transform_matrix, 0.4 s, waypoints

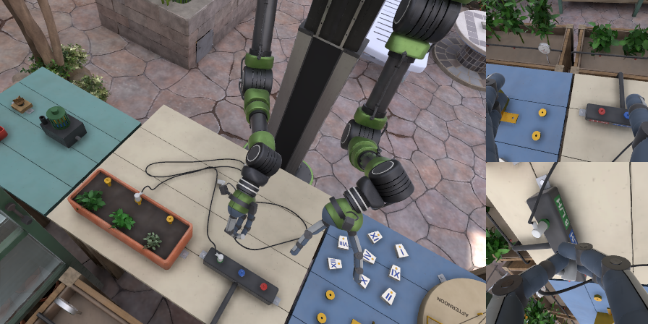R 670 80 138, 36 21 -91, -92 23 -32, 0, tips 0 -6 144, 12 -1 145, -12 16 147. L 676 304 302, 75 19 -63, 13 -98 -14, 126, tips 0 75 145, 12 -74 147, -12 -74 147. Base. Camera 1002 154 1006, -53 -18 -83, -51 85 14
right matrix: -0.143 -0.920 0.364 0.670 -0.950 0.231 0.212 0.080 -0.279 -0.315 -0.907 0.138; gripper: 0.000; thumb: 0.000 -0.006 0.144; index: 0.012 -0.001 0.145; middle: -0.012 0.016 0.147
left matrix: 0.644 0.133 0.753 0.676 -0.018 -0.982 0.189 0.304 0.764 -0.136 -0.630 0.302; gripper: 0.126; thumb: 0.000 0.075 0.145; index: 0.012 -0.074 0.147; middle: -0.012 -0.074 0.147
base: 0.000 0.000 0.000

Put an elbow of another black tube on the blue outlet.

right matrix: -0.295 -0.765 0.572 0.727 -0.701 0.580 0.415 0.133 -0.650 -0.279 -0.707 0.117; thumb: 0.000 0.006 0.137; index: 0.012 -0.009 0.140; middle: -0.012 0.002 0.141
left matrix: 0.644 0.133 0.753 0.676 -0.018 -0.982 0.189 0.304 0.765 -0.135 -0.630 0.301
